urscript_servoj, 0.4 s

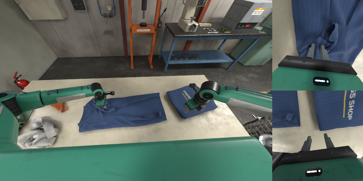R joints 57 81 -77 133 73 -80 36, 380 -364 953, 0 0 -100, 29 -96 0, 45. L joints 68 48 -97 106 68 -72 -27, 509 232 834, 0 0 -100, -100 0 0, 21. Torso joints 715. Base. Head -3 52. Camera 130 -5 1499, 62 -3 -79, -5 -100 0
servoj([1.0027, 1.4106, -1.3393, 2.3197, 1.2730, -1.3893, 0.6357]) # right
rq_move(150) # right
servoj([1.1853, 0.8399, -1.7011, 1.8554, 1.1916, -1.2515, -0.4795]) # left
rq_move(206) # left
set_torso([0.715])
set_base([0.000, 0.000, 0.0000])
set_head([-0.0505, 0.9001])

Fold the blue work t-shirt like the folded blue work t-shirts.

servoj([1.1830, 0.8410, -1.7021, 1.8611, 1.1885, -1.2529, -0.4737]) # left
rq_move(220) # left
set_base([0.000, 0.000, 0.0001])
set_head([-0.0518, 0.8994])
